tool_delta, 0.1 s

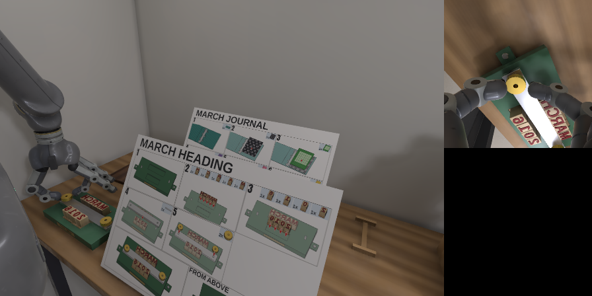R -436 423 573, 0 100 0, 89 0 47, 26, tips 0 -26 158, 30 119 162, 0 23 160, -30 118 162. Base. Camera 1265, 1 42 91, 100 -2 0

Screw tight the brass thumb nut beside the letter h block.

R500500500500500497499t500500500i500505496m500500500r500506495 B500500500
